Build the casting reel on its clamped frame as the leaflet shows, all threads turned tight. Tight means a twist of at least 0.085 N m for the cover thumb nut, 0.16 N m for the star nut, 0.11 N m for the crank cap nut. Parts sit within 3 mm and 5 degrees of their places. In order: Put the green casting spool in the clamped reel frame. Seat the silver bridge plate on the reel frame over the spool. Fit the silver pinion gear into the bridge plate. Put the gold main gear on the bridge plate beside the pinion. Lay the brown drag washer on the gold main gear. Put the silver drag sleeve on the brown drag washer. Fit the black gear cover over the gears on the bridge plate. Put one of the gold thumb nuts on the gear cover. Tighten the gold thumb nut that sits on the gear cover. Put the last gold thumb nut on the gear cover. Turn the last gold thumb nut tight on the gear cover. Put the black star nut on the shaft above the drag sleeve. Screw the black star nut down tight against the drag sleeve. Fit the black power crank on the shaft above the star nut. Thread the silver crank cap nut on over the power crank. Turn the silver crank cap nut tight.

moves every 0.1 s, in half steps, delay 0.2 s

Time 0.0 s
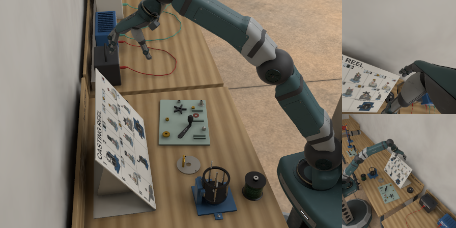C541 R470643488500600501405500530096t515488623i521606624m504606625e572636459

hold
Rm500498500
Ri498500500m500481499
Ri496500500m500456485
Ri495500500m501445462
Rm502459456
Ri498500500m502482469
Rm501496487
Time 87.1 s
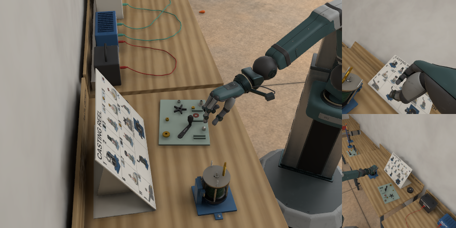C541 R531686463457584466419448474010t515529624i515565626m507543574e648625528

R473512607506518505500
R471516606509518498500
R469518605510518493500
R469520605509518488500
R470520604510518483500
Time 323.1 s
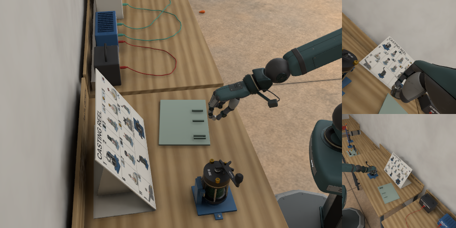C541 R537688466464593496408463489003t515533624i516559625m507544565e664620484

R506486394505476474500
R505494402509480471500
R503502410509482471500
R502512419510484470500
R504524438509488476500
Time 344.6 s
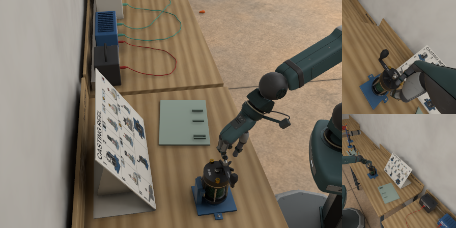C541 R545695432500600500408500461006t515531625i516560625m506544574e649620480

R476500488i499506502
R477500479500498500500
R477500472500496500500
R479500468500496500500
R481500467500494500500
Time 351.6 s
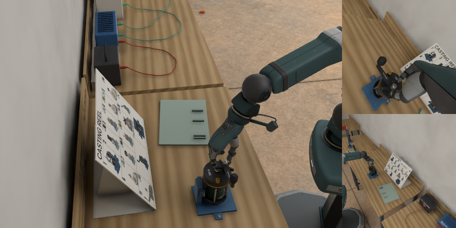C541 R539694426515599506410516460012t515531624i514573627m506543574e636622474

R498498501
hold
R500500503500502500500
hold
R501500502500500500500
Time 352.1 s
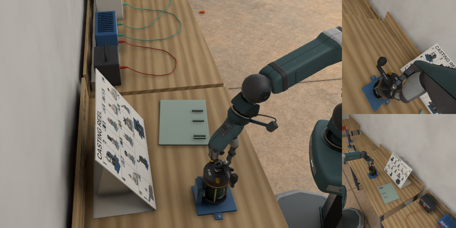C541 R539694426515599506410516460007t515531624i516563626m506543574e636622474

R500500500t500493500i500506499
Rt500483500i500517499
hold
hold
Rt500496500
hold
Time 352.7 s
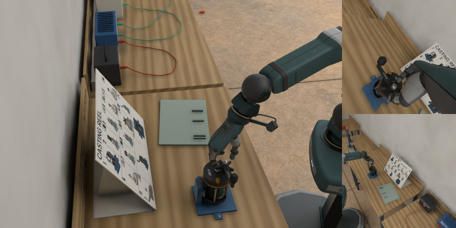C541 R540694426515599506410516460026t515518624i516576625m506544574e636622474

R500496500
R500476500
R501454502
R507434502498500504500
R512420506496500511500
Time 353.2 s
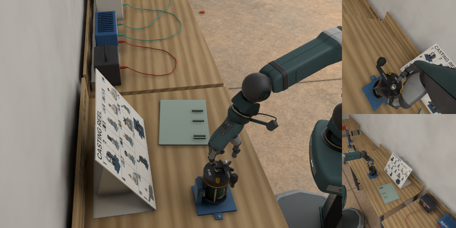C541 R540693426515599506410516460032t515514624i516580625m506544574e636622474

R523420511491500522500
R531434515487500527500
R535450517487500530500
R533466518487500530500
R531480515487500530500
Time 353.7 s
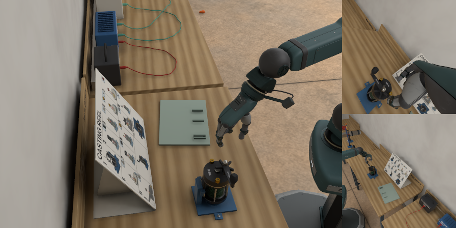C541 R543673428500600500409500459032t515514624i516580625m506544574e649620480

R528490514489500526500
R523502511491500519500
R515510506495500514500
R507508502498500507500
R501504502
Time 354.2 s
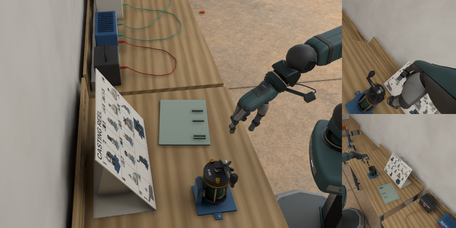C541 R550668432476596489412474461032t515514624i516580625m506544574e667620488

hold
hold
hold
hold
hold
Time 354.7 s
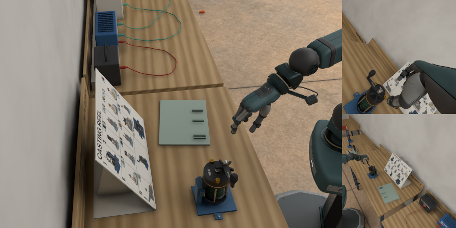C541 R551669432473596488413470461032t515514624i516580625m506544574e669621489

hold
hold
hold
hold
hold
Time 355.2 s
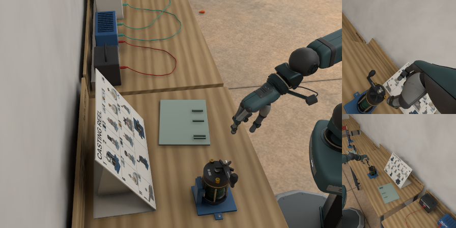C541 R551669432473596488413471461032t515514624i516580625m506544574e669621489

done
